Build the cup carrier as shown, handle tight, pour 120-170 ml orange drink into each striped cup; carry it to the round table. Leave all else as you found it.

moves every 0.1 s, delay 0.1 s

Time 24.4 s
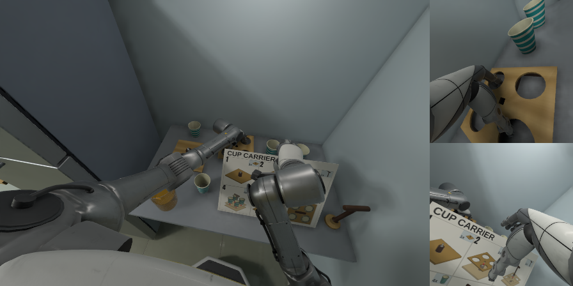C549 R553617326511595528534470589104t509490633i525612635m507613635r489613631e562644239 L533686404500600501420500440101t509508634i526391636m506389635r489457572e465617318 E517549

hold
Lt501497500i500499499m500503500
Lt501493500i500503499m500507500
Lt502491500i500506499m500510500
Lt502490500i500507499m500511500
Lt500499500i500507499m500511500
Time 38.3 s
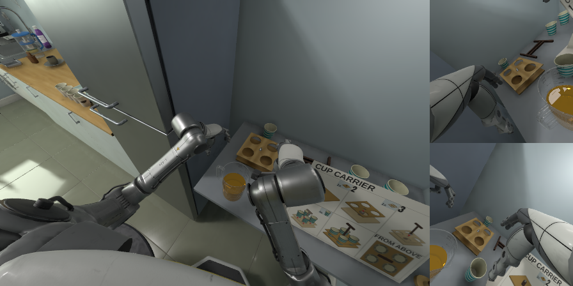C549 R553617326511595528533470589104t509490633i526612635m507613635r489543576e562644240 L504641365512599504428512432095t510505634i526393635m506394635r489456571e421633295 E517549

R505500497500501500500t501504501i500497501m500498500 L505501501499499499500t500497500i500503500m500502500
R519502491499505501500t501508501i500494501m500494500 L518507507496497495500t501494500i500507500m500506500
R534504485498509501500t502510500i500491500m500491500 L533514514493495492500t501491500i500509500m500509500
R545506481497512501500t502511500i500490500m500489500 L543518518491493490500t502489500i500510500m500511500
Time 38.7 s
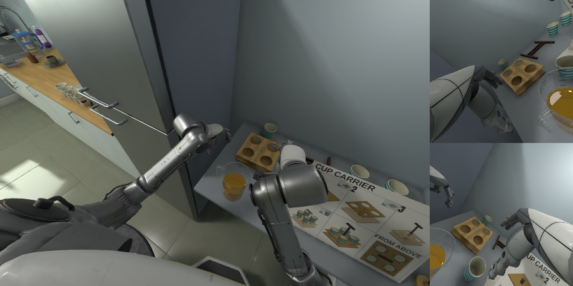C549 R556617324511596527536470588100t509494634i526609636m506611635r489543571e563644238 L507642367515599502429512430089t510502634i526397635m506396635r489456571e424634296 E517549

R549506480497513501500t502510500i500491499m500489500e516502486 L546520519490492489500t502489500i500511500m500511500
R549506479497513501500t502510500i500491500m500489500e517501486 L546520519490493488500t502489500i500506500m500511500
R548506478497513501500t502510500i500490500m500489500e516501487 L547520519490495488500t500495500m500502500e531494514
R548506479497513501500t501509500i500489500m500489500e515501488 L546521520491497488500t500501500i500501500m501500500e526489520
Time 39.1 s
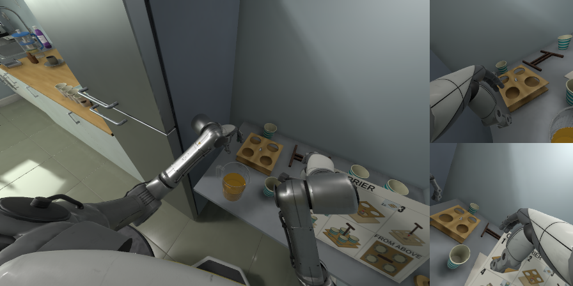C549 R576620316513597521552475582074t511507634i526597635m506597635r489543571e568645232 L526651375530595489438510422063t512489634i526409635m506409635r489456571e440635298 E517549

R547506480497513501500t500506500i500497500m500497500e515499489 L545521520491498488500t500499500i500504500m500502500e522483525
R548506479497513501500t500499500m501500500e515499489 L546521520490500487500t500496500i500502500e523478530
R548506479497513501500t500501500i500499500m500498500e516498490 L546521519490501488500t500499500m500501500e523471536
R548506478497512500500t500507499i500494499m500495499e517498489 L545521519491502488500t500500501i500501500m500501500e530465537
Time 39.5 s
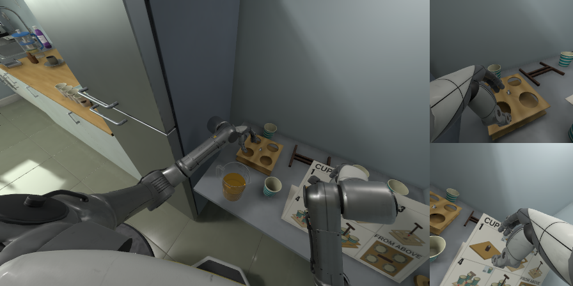C549 R596623307514598514567480571059t513515634i526590636m507589635r489543571e574645226 L547660383546585475441508420058t513486634i526412635m507412635r489456571e450628309 E517549

R547506477497511500500t500499500i500499500m500499500e518497487 L537521518492501490500t500500501e539465529
R546506475497508501500t500501500i500499500m500499500 L521521511496500494500t500499500
R545506473497506501500 L508519503499499497500i500501500
R543505470497503500500i500498500 L500511500
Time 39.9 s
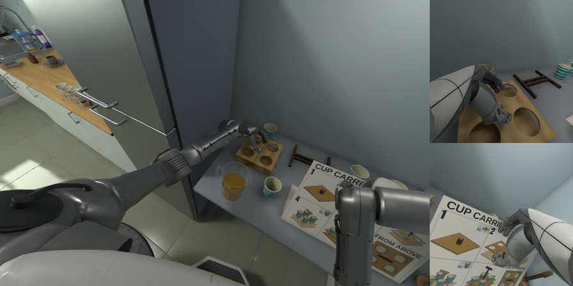C549 R616627297513599508578485561055t513516634i526587635m507587635r489543571e581644219 L562669389555575464440506421056t513485635i526413635m507413635r489456571e464615321 E517549

R541505469497501500500i500499500
R541506468497499500500 L498499499
R540506468497498500500
R540506467497498501500
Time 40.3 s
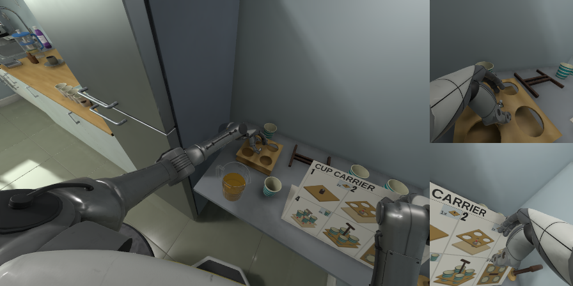C549 R635630284511599503579489560053t513516634i526586635m507586635r489543571e588642208 L563672390557574464440507420056t513485634i526413635m507413635r489456571e466614321 E517549

R540506466497498501500e517489468
R540506467498497500500
R540506467498497500500
R540506467497498501500
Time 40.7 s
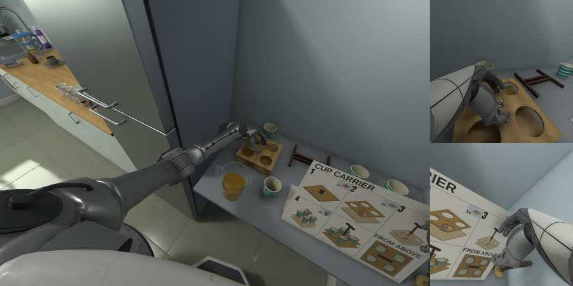C549 R652633270509600499577494564053t513516634i526586635m507586635r489543571e594638194 L563672390556574464440507420056t513485634i526413635m507413635r489456571e466614321 E517549

R539506467497498501500
R540506467498498500500
R538505468498498500500
R532504472498498500500
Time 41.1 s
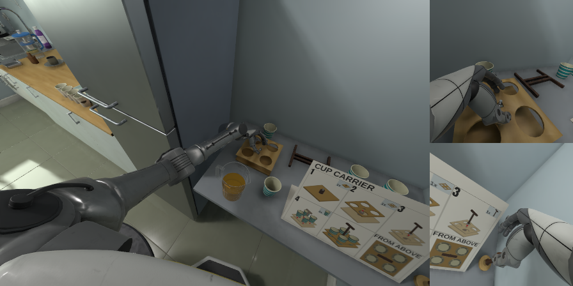C549 R670636256507600495574498567053t513516634i526586635m507586635r489543571e600632184 L563672390556574464440507420056t513485634i526413635m507413635r489456571e466614321 E517549

R524503479498498500500
R512501489
hold
hold
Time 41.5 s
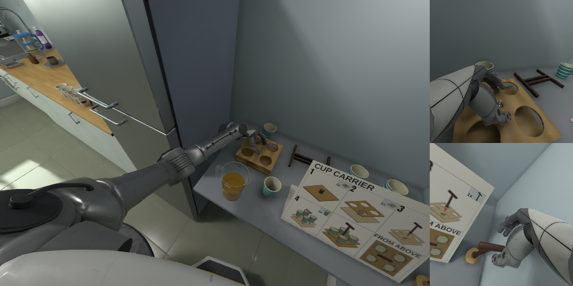C549 R681638247506600493572500569053t513516634i526586635m507586635r489543571e604627179 L563672390556574464440507420056t513485634i526413635m507413635r489456571e466614321 E517549

hold
hold
hold
R498499499 L498499499
R497498500
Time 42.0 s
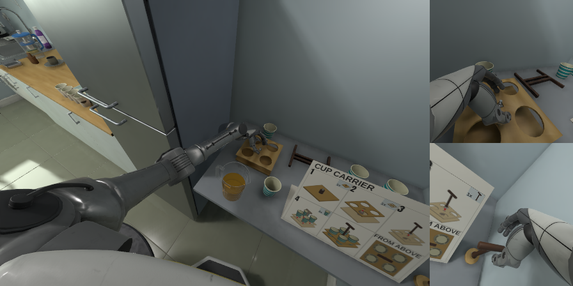C549 R681638247507600493572500569053t513516634i526586635m507586635r489543571e604627179 L563672390556574464440507420056t513485634i526413635m507413635r489456571e466614321 E517549

R497498500
L498498499
hold
hold
L499500499
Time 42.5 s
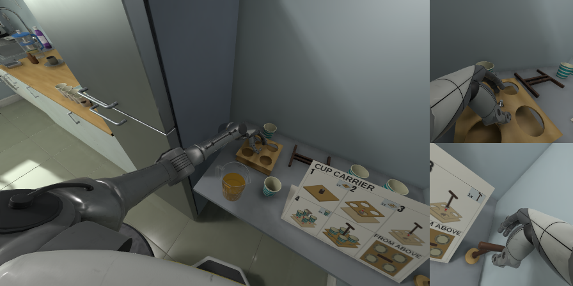C549 R680638247507600493572500569053t513516634i526586635m507586635r489543571e604628179 L562672390556574464440507420056t513485634i526413635m507413635r489456571e466614321 E517549

L499503499
L499504499
L499504499
L498505498
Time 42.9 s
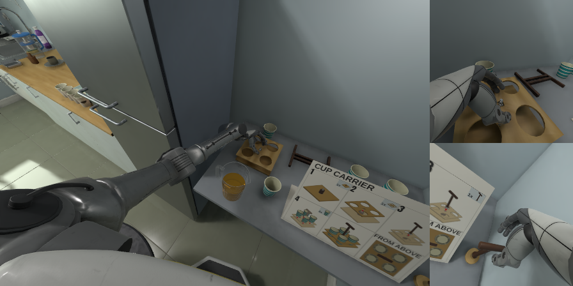C549 R680638248507600493572500569053t513516634i526586635m507586635r489543571e604628179 L563673390557574464440507420056t513485634i526413635m507413635r489456571e467614321 E517549

hold
hold
L499504499m499501500
Lm499502500
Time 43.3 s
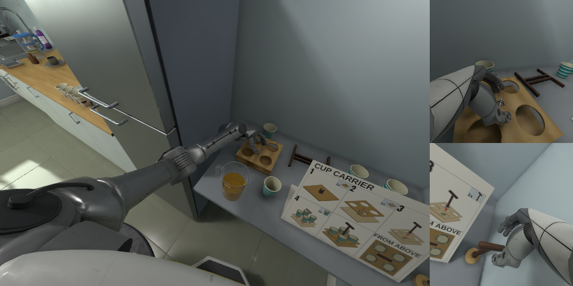C549 R681638248507600493572500569053t513516634i526586635m507586635r489543571e604628180 L563674391557574464440507420055t513484634i526413635m507412635r489456571e468613322 E517549

hold
hold
R502509500t500502500i500498500m500498500
R504520500500501500500t501504500i500495500m500495500
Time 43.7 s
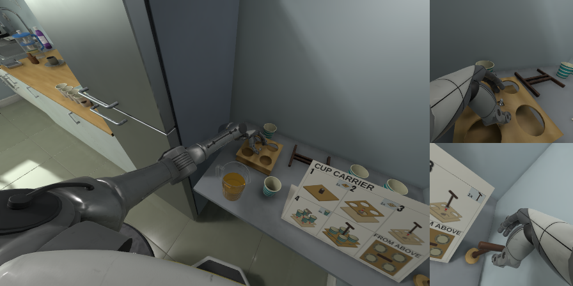C549 R681638248507600493572500569053t513516634i526586635m507586635r489543571e604628180 L563673391556574464440507420056t513485634i526413635m507413635r489456571e468613322 E517549

R503524500t501504500
R501522500t500500501i500499500m500499500 Lt500501501
R500520500t500504500i500498500m500499500
R499518500t500501500m500499500 L498503498m499502501
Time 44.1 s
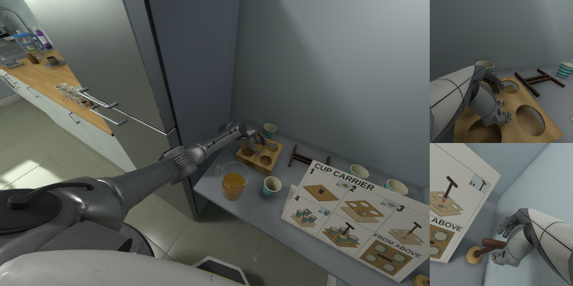C549 R682648248506600493573500568047t513519634i526582635m507582635r489543571e601630180 L563673391556574464440507420056t513485634i526413635m507413635r489456571e468613322 E517549

R498511500t500502500i500499500m500499500
Rt500506499i500496499m500496499r500501499
Rt500501500i500499500m500499500r500501500 Lm499502500
R499499500 Lt500501500
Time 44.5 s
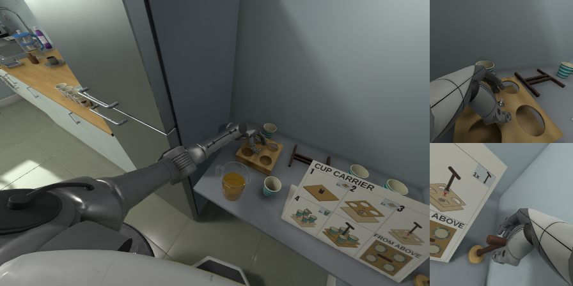C549 R682652248506600493573500568039t514524634i526579635m507579635r489544571e599631180 L563673391556574464440507420055t513485634i526413635m507413636r489456571e467613322 E517549

Rr500500501
hold
Rt500499500 Lm499502499
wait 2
Rt501504500i500497500m500497500 Lt500501499
Rt501507500i500493500m500494500
Rt502510500i500490500m500490500
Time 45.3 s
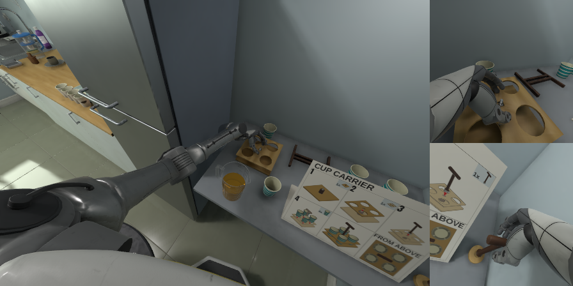C549 R682652248507600493573500568041t514522634i526579635m507579635r489544571e599631180 L563673391556574464440507420055t513485634i526413635m506414635r489456571e467613322 E517549

Rt502511500i500489500m500489500
R499499500t500502500i500499500m500499500 L498504498m500501500
Rt500506499i499497499m500498499r500500498 Lt500501501
Rt500499500i500497500m500498500r500499500
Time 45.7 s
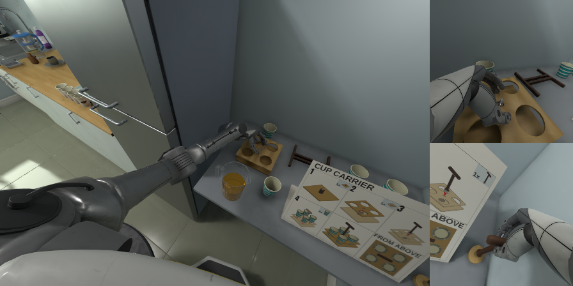C549 R682653248507600493573500568019t516533634i526568636m507568635r489544571e599631180 L563673391557574464440507420056t513485633i526413635m507414635r489456571e467613322 E517549

Rt500503500
Rm500496501r500500501 L499504498
Rt500504499i500499499m500499499
Rt500500501i500499500m500499500 Lm499501501
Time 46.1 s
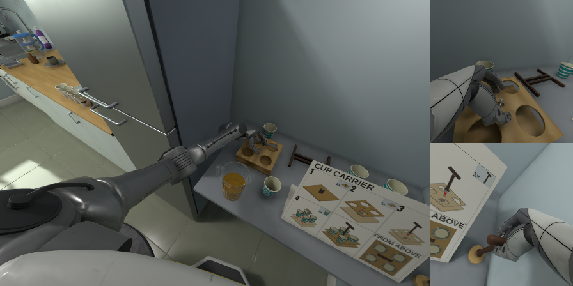C549 R682653248507600493573500568015t516535634i526565636m507566635r489543571e599631181 L563673391557574464441507420055t513485634i526413635m507414635r489456571e468613322 E517549

Rt500501500i500499500m500499500
Rt500505498i499497499m500496499r500500498
Rt501511496i499495498m500494498r500500497
Rt500508498m500495498r500500497 Lm499500500
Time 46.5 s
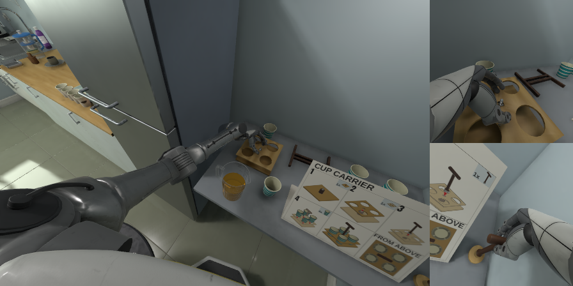C549 R682653248507600493573500568012t516536634i526564635m507565635r489544571e599631181 L563673391556574464440507420055t513485634i526413635m507414635r489456571e468613322 E517549

Rt500505499i500497500r500500497
Rt500506499m500494498r500500497 L498503498
Rt500506498m500495498r500500497
Rt500502499i500501500m500497499r500501497 L499504498
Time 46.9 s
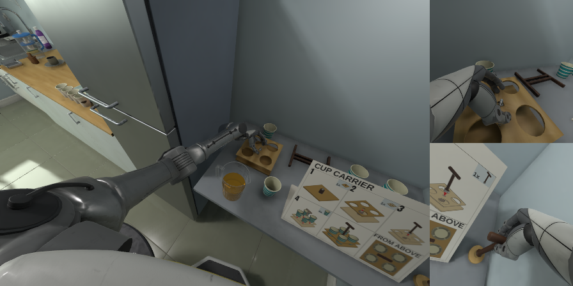C549 R682653248507600493573500568008t517538634i525561635m507564635r489544566e599631181 L563673391556574464440507420055t513485634i526413635m507413635r489456571e467613322 E517549

Rt499501499m500498499
Rt499501500
Rt500501500
R499495500t500502500r500500501
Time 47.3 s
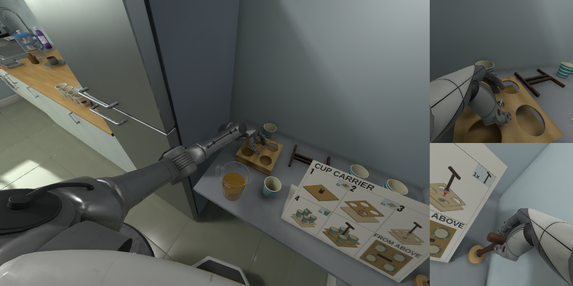C549 R682653248507600493573500568010t516537633i525562635m507564635r489545564e599631181 L563673391556574464440507420055t513485634i526413635m507414635r489456571e468613322 E517549

R499488500t500502500
R500483500t500501500m500499500r500500502
R500481500r500500502 Lm500499501
R499478500i500501501
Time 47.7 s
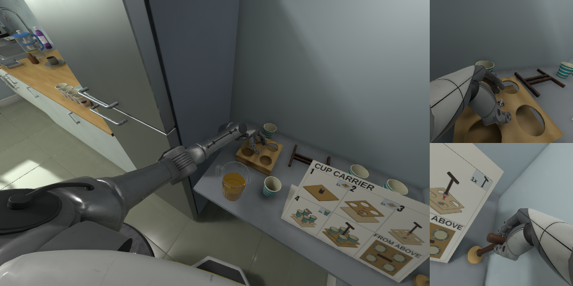C549 R682649248507600493573500568010t516537634i525562635m507564635r489545565e601630180 L563673391556574464440507420055t513485634i526413635m507414635r489456571e468613322 E517549

R499476500t500500499r500499502
R499480500r500499502
R499490500t500499500 Lm499499500
Rr500500501
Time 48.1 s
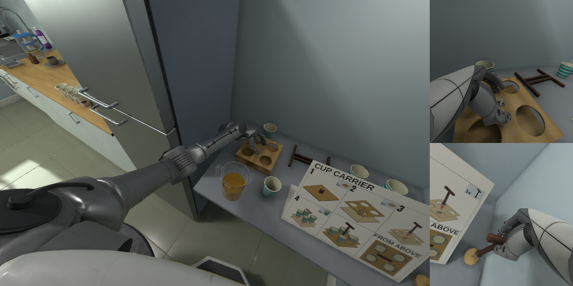C549 R682640248507600493573500568012t516536634i525563636m507565635r489544568e604628180 L563673391556574464440507420055t513485634i526413635m507414636r489456571e468613322 E517549

Rt500502500
Rt500502500
R491499500499497501500t500506499i500498499m500498499
R476500501498492503500t501510497i499495498m499496498r500501498
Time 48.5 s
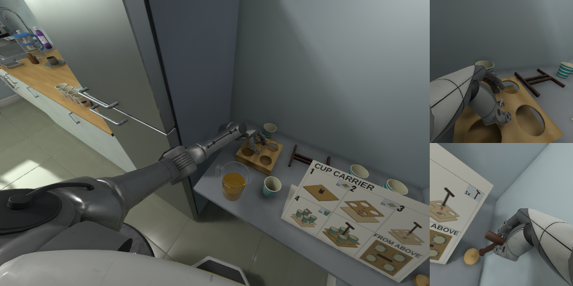C549 R682640248507600493573500568012t516536634i525563636m507564635r489544569e605628180 L563673391556574464440507420055t513485634i526413635m507413635r489456571e468613322 E517549

R464501502497487506500t501512496i499494497m499494497r500500497
R457501503497485508500t501511497i499494498r500500497e494499490
R455500504497483508500t500511497m500494498r500501497e495499491
R454500506497482508500t500510497r500501497
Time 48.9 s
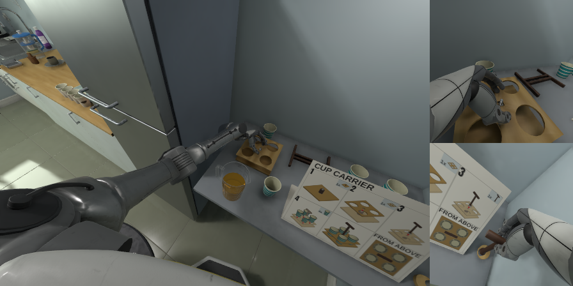C549 R669640249501599490561508579009t517538633i525562635m506563634r489544566e602627176 L563673391556574464440507420055t513485634i526413635m507413635r489456571e468613322 E517549

R456498509498482507500t500511497r500501497
R458495514501482506500t500511497r500501497
R461492520503482505500t500511497
R464490524505482504500t500511497r500501498 Lt500502501
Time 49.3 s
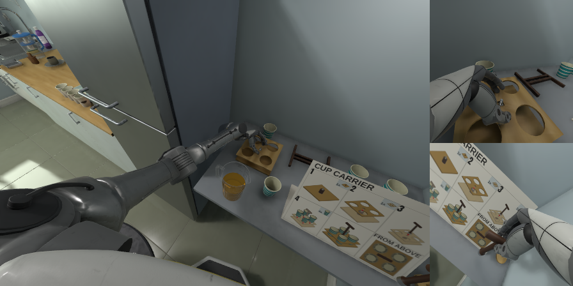C549 R648639254495599488534513593009t516538634i525562635m507563635r489546562e601626173 L563673391556574464440507420055t513485634i526413635m507413635r489456571e468613322 E517549

R466489527506482504500t500511497e505503512
R466488528507482504500t500511497e505505516 Lt500503500
R467487529507482503500t500511497
R467487529508482503500t500511496
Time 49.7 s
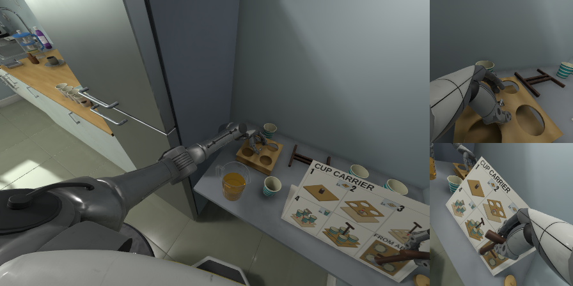C549 R634635266493600494507506600009t516538634i525562635m507563635r489546560e604627178 L563673391556574464440507420055t513485634i526413635m507413635r489456571e468613322 E517549

R467488529508482503500t500511496
R467488529507482503500t500511496 Lm499499501
R468488529507482503500t500510497e508504525
R468487529508482503500t499510497e506505527
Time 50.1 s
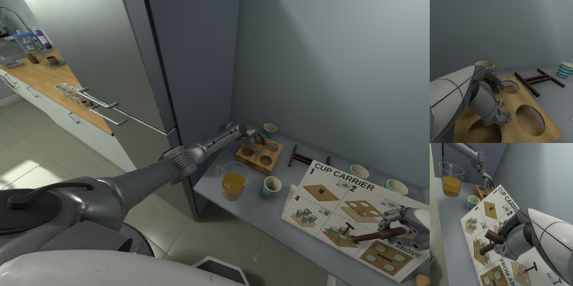C549 R622631277491600501484497599009t517538634i525562635m507563635r489546560e607628183 L563673391556574464440507420055t513485634i526413635m507413635r489456571e468613322 E517549

R467487529508482503500t499510497e506504528
R467487529507482503500t499511497e507503530
R468488529507482503500t499511497
R468488529507482503500t499511497
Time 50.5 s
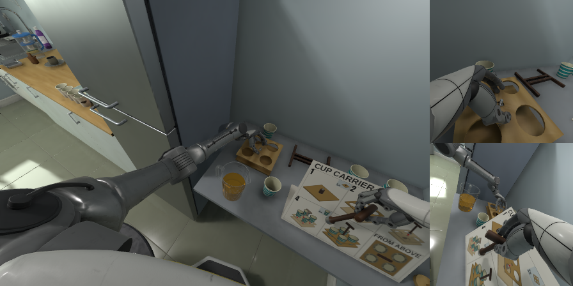C549 R609626289486599508459487590009t516538634i525562635m507563635r489546560e610629195 L563673391556574464440507420055t513485634i526413635m507413636r489456571e468613322 E517549

R468488529508482503500t499511497 Lm500499500
R468487529508483503500t499511496e502502537
R467488530507483503500t499511496e501502540
R467488531507482503500t499511496e501500542
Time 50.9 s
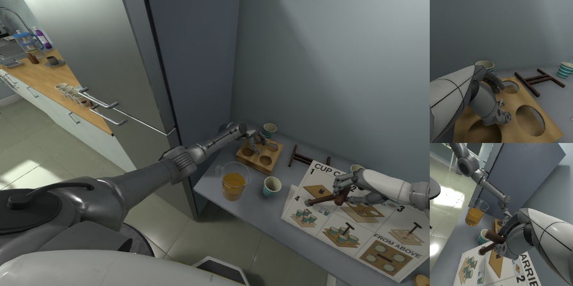C549 R595621302480597514438476575009t516538634i525562635m507563635r489546560e612630209 L563674391556574464441507420055t513485634i526413635m507414635r489456571e468613322 E517549

R468489534506483502500t499511497e500498545
R469492541505485500500t499510497e497496551 Lm499498501
R472497547503489498500t499510497
R478501551500494497500t499511497
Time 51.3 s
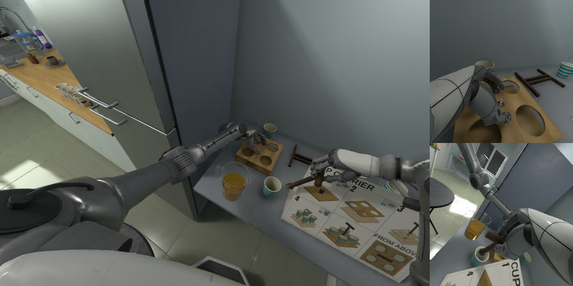C549 R582617317474595516422470555009t516538634i525562635m507563635r489546560e612629229 L563673390556574464440507420055t513485634i526413635m507414635r489456571e468613322 E517549

R482504553498498496500t499511496
R485506554498501494500t499511496e490487551
R485507554498501493500t499511496e487486550 Lt499503501
R485507554497501493500t499511497e486482549
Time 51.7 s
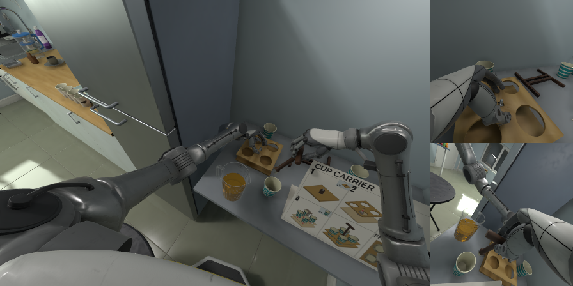C549 R574619339479597512417476551009t517538634i525562635m507563635r489546560e610623250 L563673390556574464441507420055t513485634i526413635m507414635r489456571e468613322 E517549

R486507555497502493500t498511497e485479548
R487507554498502493500t498511497e483477546 L498504497
R486508554498501493500t498511497
R486508554498501493500t498511496 Lm499497500
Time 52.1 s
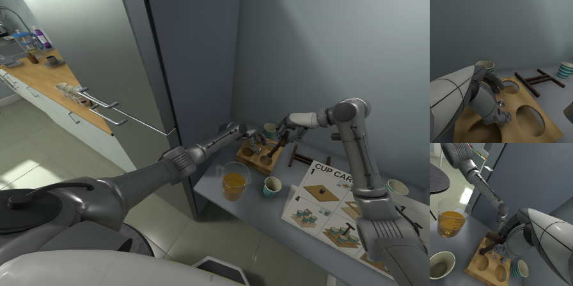C549 R569623361488599506416487552009t516538634i525562635m507563635r489546560e604615271 L563673390557574464441507420055t513485635i526413635m507414635r489456571e468613321 E517549

R487508553498502493500t498511496
R487509552498502493500t498511496 Lt500503500
R490514540499501495500t498511497
R495521520500501497500t498511497
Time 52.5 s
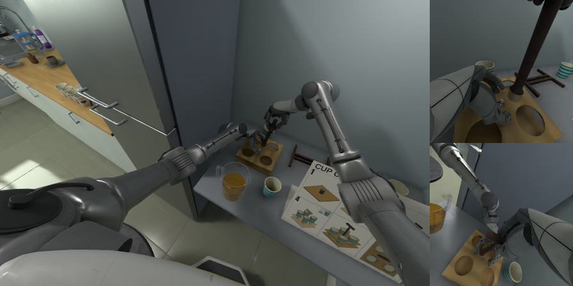C549 R564627384497600500416497554009t517538634i525562635m507563635r489546560e594601290 L563673390557574464441507420055t513485635i526413635m507413635r489456571e467614321 E517549

R499520506t498511497 Lt500503499
R501510500t498511496
Rt498511496m500495498
Rt498511496 Lm500498501
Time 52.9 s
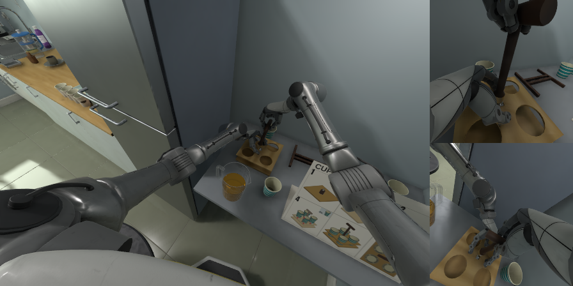C549 R563634390500600500416500554009t516538634i525562635m507563635r489546560e590598293 L563673390557574464440507420056t513485634i526413635m507413635r489456571e467614321 E517549

Rt498511497
Rt498511497
Rt498511497 Lt499503501m499499501
Rt498511496
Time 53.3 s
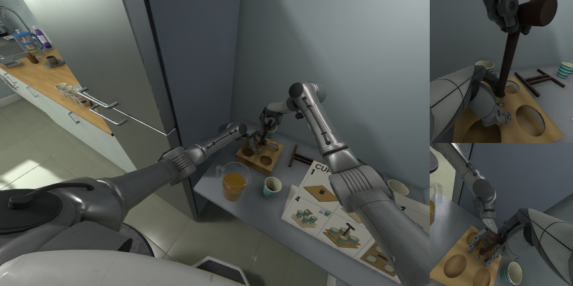C549 R563634390500600500416500554009t516538634i525562635m507563635r489546560e590599293 L563673390557574464441507420056t513485633i526413635m507413635r489456571e467614321 E517549

R501500499t498511496
Rt498511496
Rt497511497
R499499499t497511497
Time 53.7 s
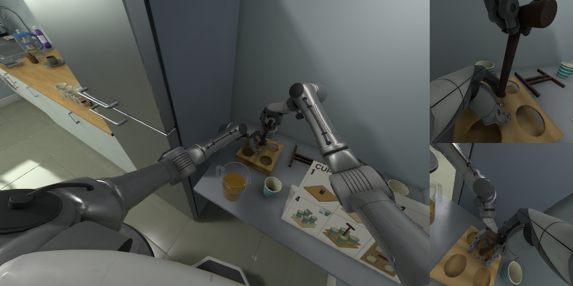C549 R563634389500600500416500554009t517538634i525562635m507563635r489546560e590599293 L563673390557574464440507420056t513485634i526413635m507413635r489456571e467614321 E517549

Rt497511497
R499500499499500498500t497511496
R500501500498500496500t497511496
R500501501498500496500t497511496
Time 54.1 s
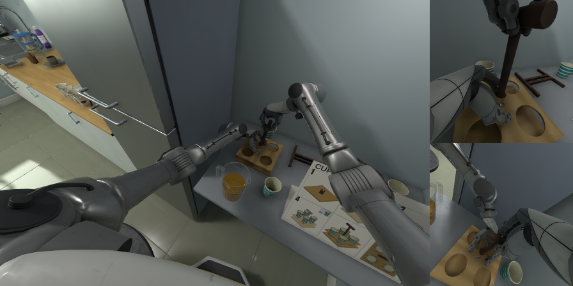C549 R563634389502600499416502554009t516538634i525562635m507563635r489546560e590599293 L563673390557574464440507420056t513485634i526413635m507413636r489456571e467614321 E517549

R500500500498500496500t497511497
Rt497511497
Rt497511497
Rt497511496
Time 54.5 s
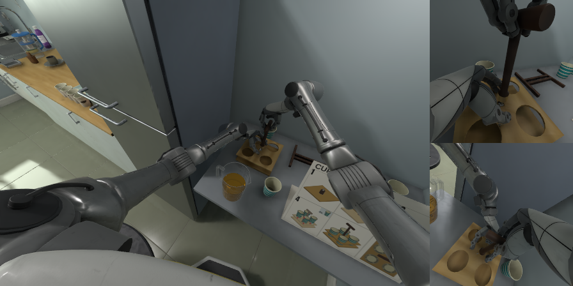C549 R563635390506600497416507554009t516538634i525562635m507563635r489546560e589597294 L563673390557574464440507420056t513485634i526413635m507413636r489456571e468614321 E517549

Rt497511496 Lm500499500
Rt497511496
R499501500t497511497
R498502500t497511497
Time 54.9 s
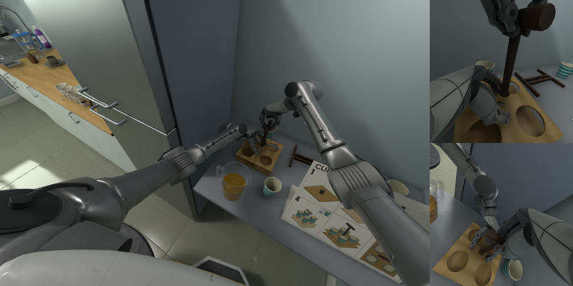C549 R563635390506600497416507554009t517538634i525562635m507563635r489546560e589597294 L563673390557574464440507420056t513485634i526413635m507413635r489456571e467614321 E517549

Rt497511497
Rt497511496
Rt497511496
Rt497511496
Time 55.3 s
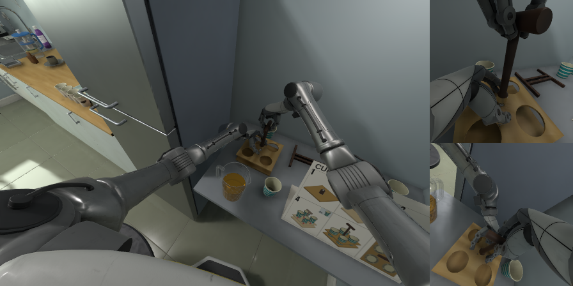C549 R563635390506600497416507554009t516538634i525562635m507563635r489546560e589597294 L563673390557574464440507420056t513485634i526413635m507413635r489456571e467614321 E517549

Rt497511496
R500501499t497511497 Lm499500501
R500503499t497511497
R500505499t497511497
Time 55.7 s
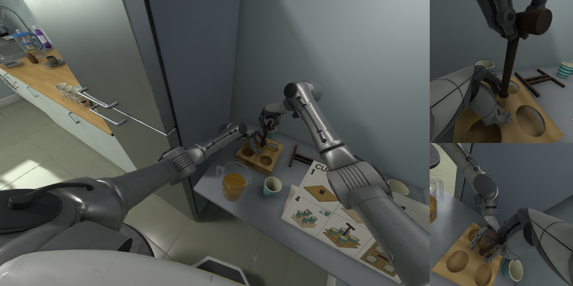C549 R563636390506600497416507554009t516538634i525562635m507563635r489546560e589597294 L563673390557574464440507420056t513485634i526413635m507413635r489456571e467614321 E517549

R500505499t497511496
R500505499t497511496
R500505499t496511496
R500503500t496511497
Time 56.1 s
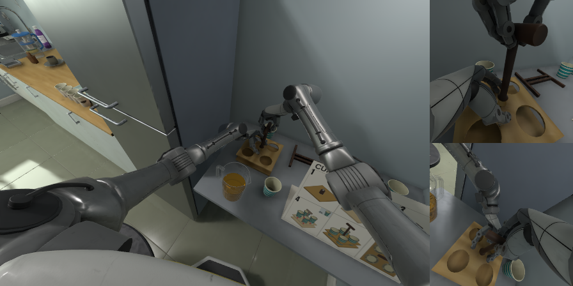C549 R563639390506600497416507554009t516538634i525562635m507563635r489546560e589598294 L563673390557574464440507420056t513485634i526413635m507413636r489456571e467614321 E517549

Rt496511497
R499499499t496511496 Lm499499500
Rt496511496
Rt497508497i499496499m500496498
Rt499503500i500499500m500499500
Rt500500501i500501500m500501500 Lt500502500
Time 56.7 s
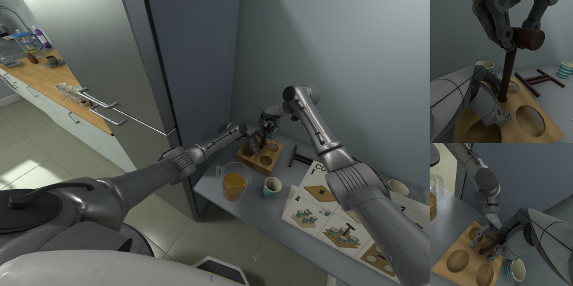C549 R563639390506600497416507554010t516537634i526563635m507563635r489546560e588598294 L563673390557574464440507420056t513485634i526413635m507413635r489456571e467614321 E517549

Rt500499500
Ri500501500m500501500
Rt500499499i500501500m500501500
Rt500497500i500503500m500503500
Rt499493500i500507500m500508500r500499503
Rt498491500i500510500m500510500r500498506 Lm499500500
Rt498489500i500512500m500511500r500497507
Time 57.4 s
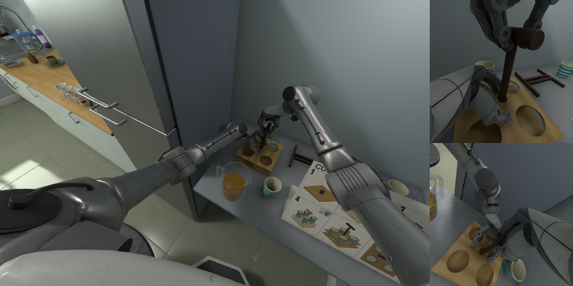C549 R563639390506600497416507554018t516533634i526566635m507568635r489546561e588598294 L563673390557574464440507420056t513485634i526413635m507413635r489456571e467614321 E517549

Rt498489500i500512500m500511500r500498507
Ri500509500r500499505
hold
hold
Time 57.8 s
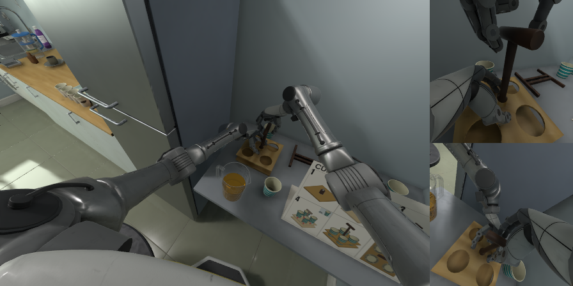C549 R563639390506600497416507554044t514520634i526581635m507581635r489543570e588598294 L563673390557574464440507420056t513485634i526413635m507413635r489456571e467614321 E517549

Rr500500501
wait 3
R500499499501500501500
R501497499503502504500
R502495499506504507500
